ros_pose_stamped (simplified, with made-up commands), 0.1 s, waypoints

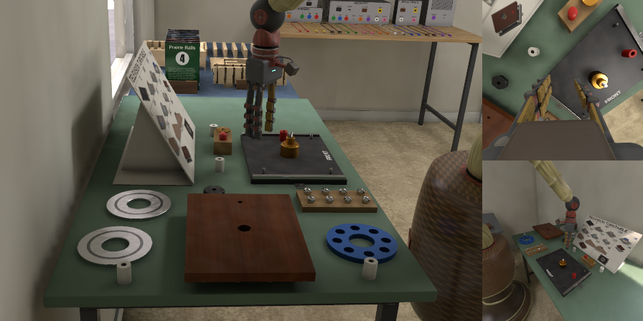R 591 -114 118, 0 -2 -100, -37 -93 2, 53. Base. Camera 302 1187 577, 23 -89 -38, -96 -27 4
pose: {position: {x: 0.5906, y: -0.1145, z: 0.1177}, orientation: {x: 0.982, y: -0.191, z: 0.001, w: 0.011}}
gripper: {position: 0.0527}
base: {forward: 0.0000, left: 0.0000, turn_left: 0.000}

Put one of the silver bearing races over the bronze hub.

pose: {position: {x: 0.6172, y: -0.0672, z: 0.1105}, orientation: {x: 0.981, y: -0.192, z: 0.003, w: 0.000}}
base: {forward: 0.0008, left: -0.0003, turn_left: 0.000}
